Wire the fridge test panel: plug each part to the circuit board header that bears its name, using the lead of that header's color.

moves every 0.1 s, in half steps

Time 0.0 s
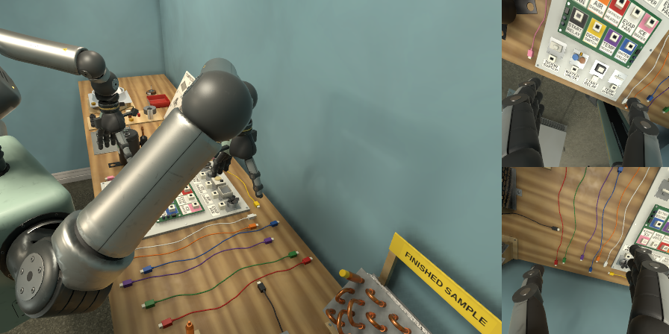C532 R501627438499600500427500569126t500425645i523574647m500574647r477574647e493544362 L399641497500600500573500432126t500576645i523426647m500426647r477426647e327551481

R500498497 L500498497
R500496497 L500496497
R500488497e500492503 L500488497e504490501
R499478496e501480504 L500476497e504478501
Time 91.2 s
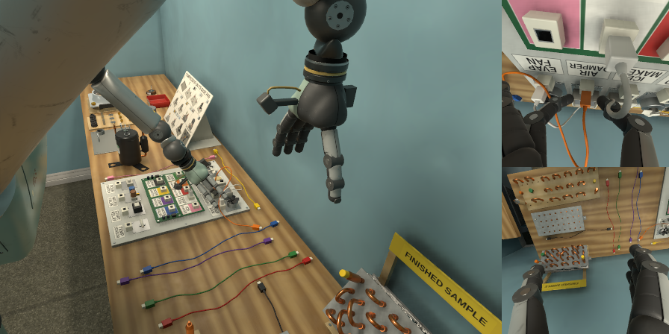C532 R530571367499600500463500593126t500425645i523574647m500574647r477574647e491488301 L476688512552582522457503590034t500527645i523395627m500475646r477398630e386571497

hold
L491472494i500502501r500499499
L483446492
L476422490
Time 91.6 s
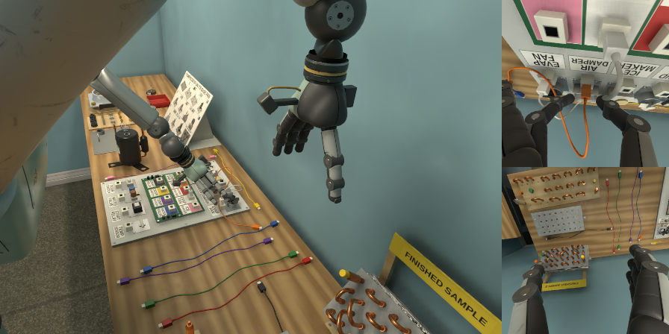C532 R530571367499600500463500593126t500425645i523574647m500574647r477574647e491488301 L474683512552582522457503590032t500526645i523398629m500476647r477399630e382568497

L473414485500496500500
L487430479494480509500i500499500r500498498
L507454476488462516500i500500501e534486505
L522470474483450520500i500500501
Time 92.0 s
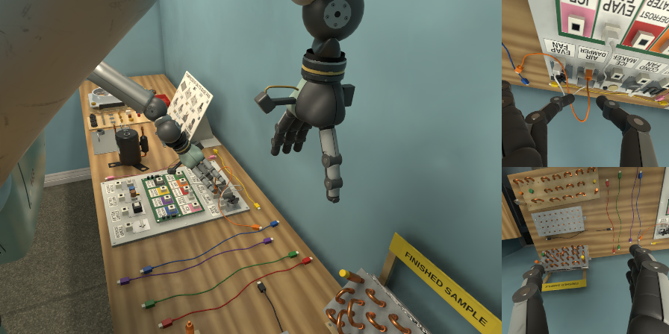C532 R529570367499600500463500593126t500425645i523574647m500574647r477574647e491488301 L471669508547585525448504585032t500526645i523397628m500476647r477399631e377561498

L528480474483448520500
L531486471480446517500
L531490471479446516500i500499499
L531492471478448514500
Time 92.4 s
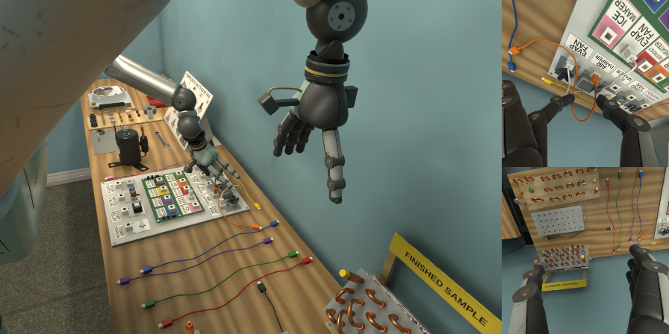C532 R530571367499600500463500593126t500425645i523574647m500574647r477574647e491488302 L477666503526593526419506559032t500526645i523399630m500476647r477399631e395563498

L532494470476448513500
L535496470475448509500
L535498470475448506500
L535502470475448503500
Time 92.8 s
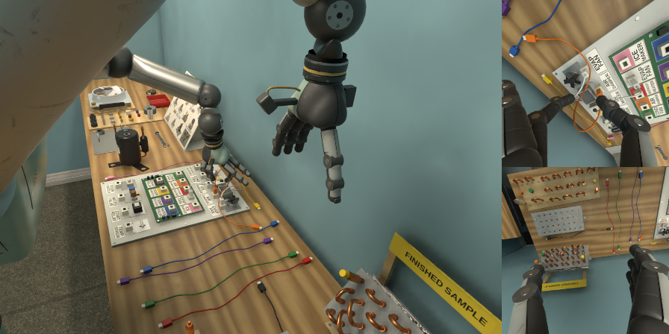C532 R530571367499600500463500593126t500425645i523574647m500574647r477574647e490488301 L484665496509599514402506518032t500526645i523399630m500476647r477399631e410565494

L538502470475450500500e549508481
L535504470475450498500
L534504471476450496500
L534508471476448493500
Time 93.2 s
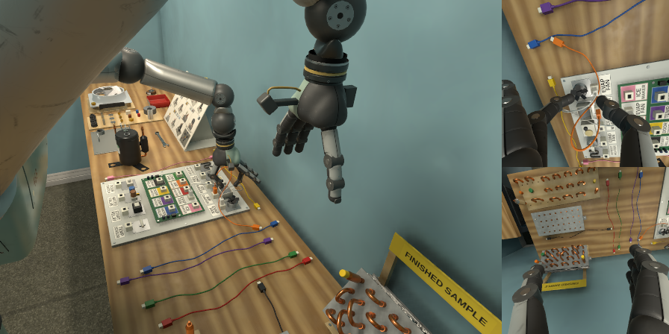C532 R530571367499600500463500593126t500425645i523574647m500574647r477574647e491488301 L492667490508600498403507478032t500526645i523399630m500476647r477399631e418568491

L536506471476448490500
L534510471477450489500
L534512471477450486500
L535514470480448483500
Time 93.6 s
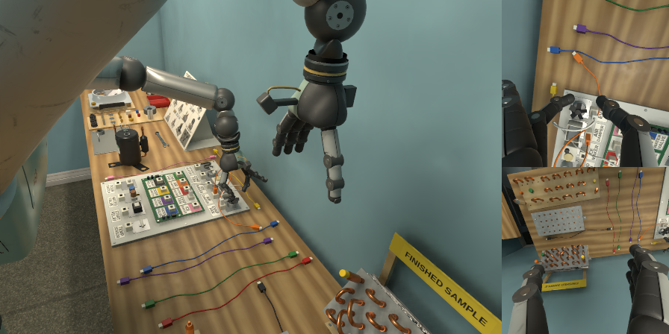C532 R530571367499600500463500593126t500425645i523574647m500574647r477574647e491488301 L501669484519597486419507442032t500526645i523399630m500476647r477399631e417574490

L532516470481448482500
L531518471483450480500
L531522471486450478500
L531526471488450478500e472536495
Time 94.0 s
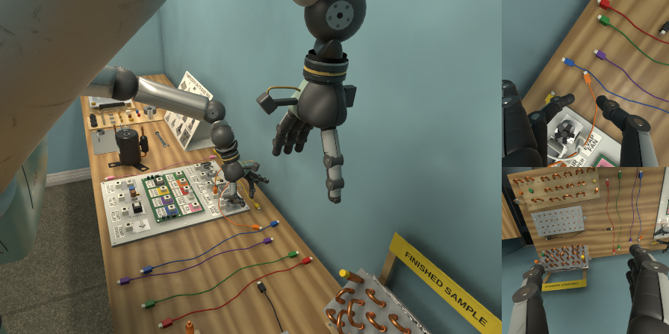C532 R530571367499600500463500593126t500425645i523574647m500574647r477574647e491488301 L509674478538591485448508415032t500526645i523399630m500476647r477399631e410581489

L526530473490452479500
L522530477493458479500
L517530483495466482500
L508526489497480489500
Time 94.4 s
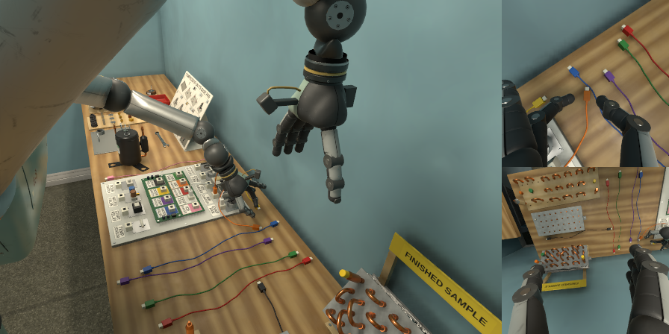C532 R530571367499600500463500593126t500425645i523574647m500574647r477574647e491488301 L514681474554584494478507403032t500526645i523399630m500476647r477399631e405589487

L504520493500492494500
L501514496
L500508497
L499504499500498500500
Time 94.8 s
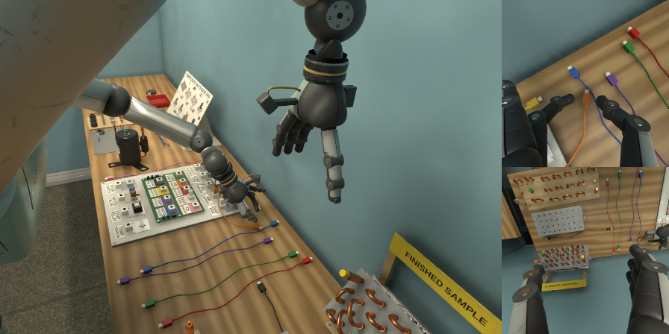C532 R530571367499600500463500593126t500425645i523574647m500574647r477574647e491488301 L515684473557582496482508402032t500526645i523399630m500476647r477399631e405592486

hold
hold
hold
L484474499t500498499i500499499m500503499r500499499
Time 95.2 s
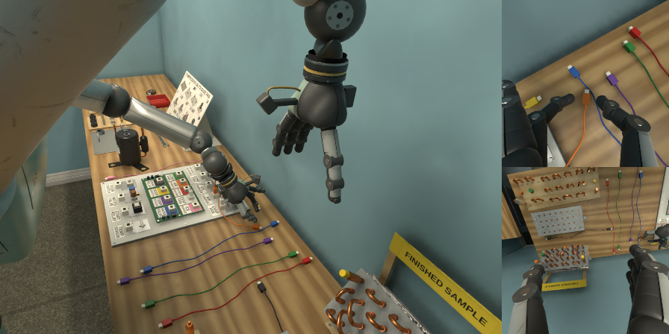C532 R530571367499600500463500593126t500425645i523574647m500574647r477574647e491488301 L515684473557582496483507402032t500526645i523399630m500476647r477399631e405592486

L470448499501502499500t500493498i500501501m500511497r500501500
L459430502500512494500t500497499i500499499m500504499r500498498
L460434501497524489500t500501501i500498498m500498501r500496496e450454529
L486474503494536480500r500496496
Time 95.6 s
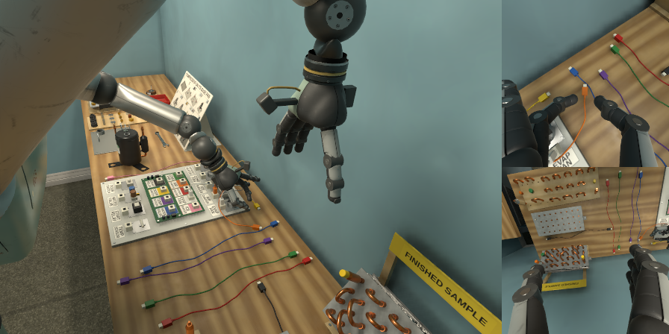C532 R530571367499600500463500593126t500425645i523574647m500574647r477574647e491488301 L508672474560580491475508403024t500523644i523399631m500481645r477401632e395585491

L516522504491544475500r500496496
L531554502490544476500i500497497
L535556501491536480500r500496496
L527542498491526486500
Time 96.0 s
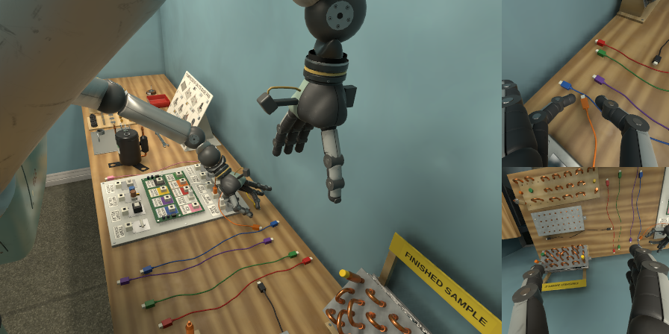C532 R530571367499600500463500593126t500425645i523574647m500574647r477574647e491488302 L514682474565567465446508416029t500525645i523399631m500477646r477401633e402590488

L514524497494516492500
L503510497499508496500
L499504496500504497500r500496496
L500502497
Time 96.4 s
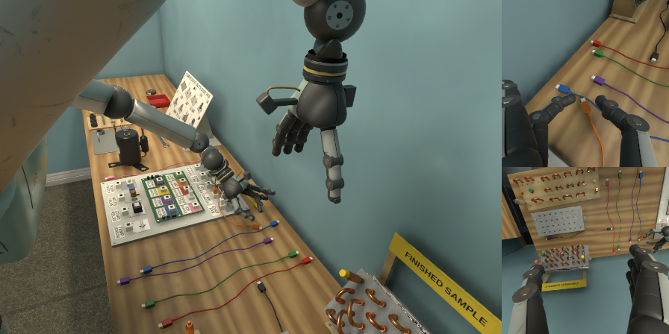C532 R530571367499600500463500593126t500425645i523574647m500574647r477574647e491488301 L515684474565564459441508419029t500525645i523399631m500477646r477402633e407593485

hold
L501500499500500500500r500496496
L499498499
hold
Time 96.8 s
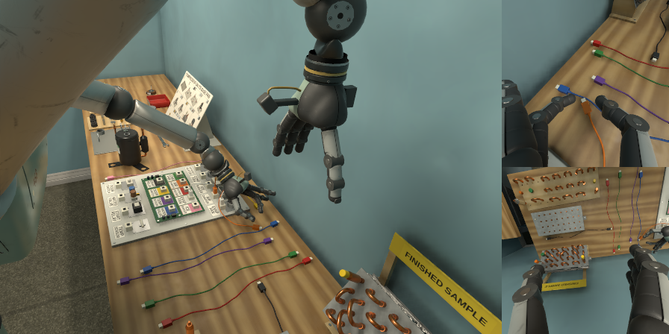C532 R530571367499600500463500593126t500425645i523574647m500574647r477574647e491488301 L516685474565564459441508419029t500525645i523399631m500477646r477402633e408593484

L497496497r500496496
L497500497
L499514499
L500528497
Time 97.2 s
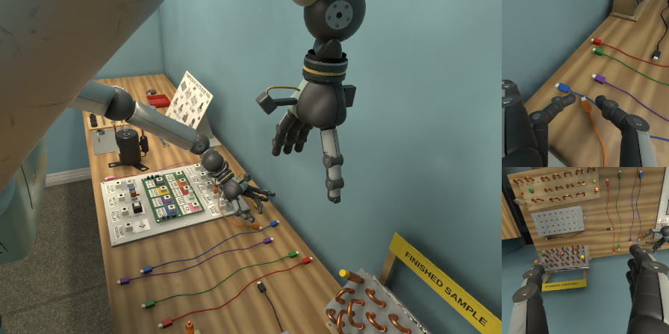C532 R530571367499600500463500593126t500425645i523574647m500574647r477574647e491488301 L515687474565564459441508419029t500525645i523399631m500477646r477402633e408594484

L500538497r500496496
L500540497
L499532496
L497522497
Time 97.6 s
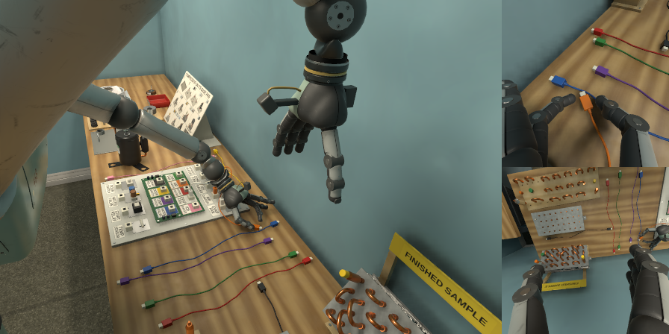C532 R530571367499600500463500593126t500425645i523574647m500574647r477574647e491488301 L516695474565564459441508420029t500525645i523399631m500477646r477402633e412598479

L499516499r500496496
L499514499
L500508497
hold
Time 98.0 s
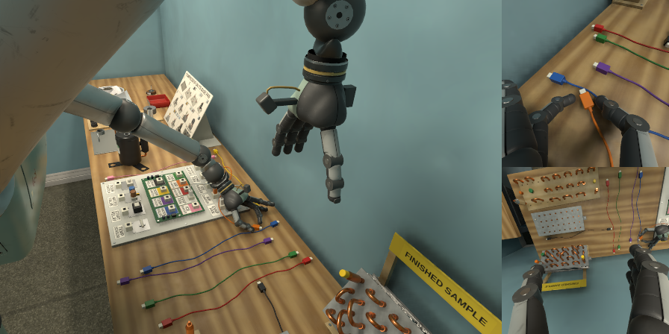C532 R530570367499600500463500593126t500425645i523574647m500574647r477574647e491488301 L516697474565564459441508420030t500525645i523399631m500477646r477403634e414600477

hold
Lr500496496
Lt500498500i500498498m500501500r500495495
L497502497t500495500m500505500
L497500497
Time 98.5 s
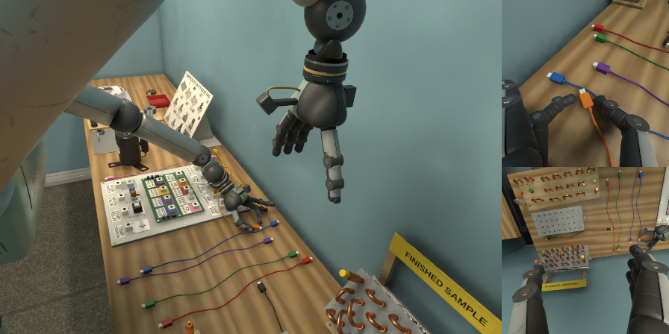C532 R530571367499600500463500593126t500425645i523574647m500574647r477574647e491488301 L516697474565564458441508420029t500525645i523400631m500478646r477403634e414600477

L499500499t500495500m500505500
Lt500495500m500505500
Lt500494500m500505500
Lt500494500m500505500
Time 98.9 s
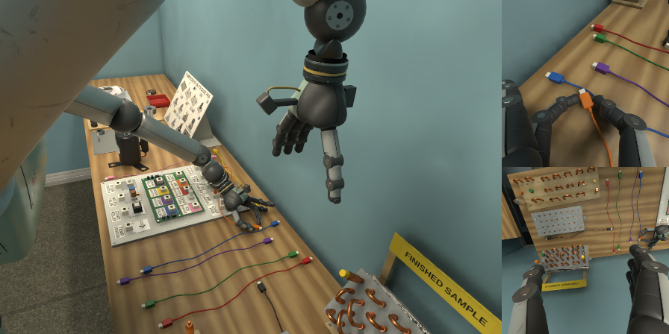C532 R530571367499600500463500593126t500425645i523574647m500574647r477574647e491488301 L515697474565564458441508420020t500521645i523400632m500484647r477402633e414600477

Lt500494499m500505500
L497500500501502499500t500496499m500504499
L489494497501510499500t500490496i500499499m500512495r500497498
L476490493501520501500t500486494i500503502m500519491r500501501
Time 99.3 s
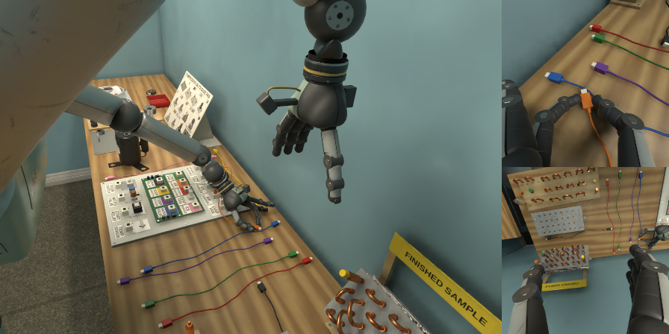C532 R530571367499600500463500593126t500425645i523574647m500574647r477574647e491488301 L515697474564564457439508422013t500518645i523400632m500487647r477402633e415600478

L463490489501530501500t500486495i500506505m500520491r500504503
L453496488500538500500t500492497i500506505m500512495r500507505
L450498485500540500500t500493498i500504503m500512495r500507505
L452498484500542500500t500493497i500504503m500515493r500507504
